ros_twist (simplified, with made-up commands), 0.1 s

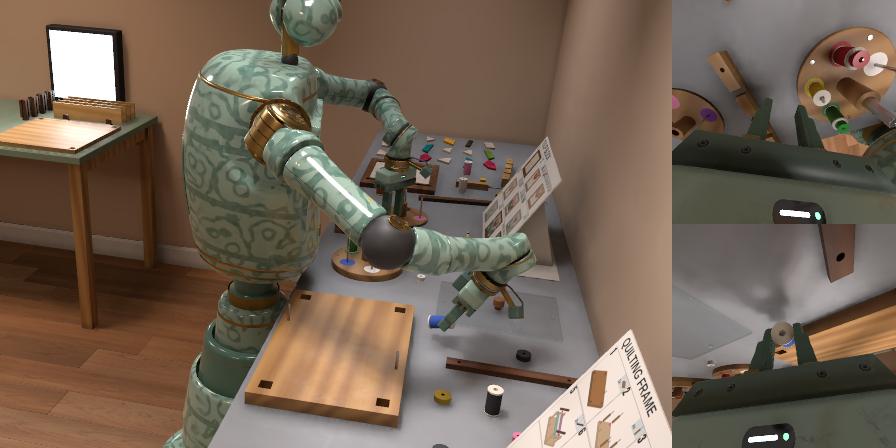R 428 -271 52, -45 23 -86, -48 -88 1, 26. L 339 184 110, -1 1 -100, -72 -69 0, 33. Base. Camera 157 -1555 778, 2 93 -38, 100 0 6

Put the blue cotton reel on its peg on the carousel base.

right_twist: {linear: {x: -0.011, y: -0.003, z: 0.014}, angular: {x: -0.21, y: -0.59, z: 0.03}}
right_gripper: {position: 0.022}
left_twist: {linear: {x: 0.000, y: 0.000, z: 0.000}, angular: {x: 0.00, y: 0.00, z: 0.00}}
left_gripper: {position: 0.033}
cmd_vel: {linear: {x: 0.000, y: 0.000}, angular: {z: 0.00}}
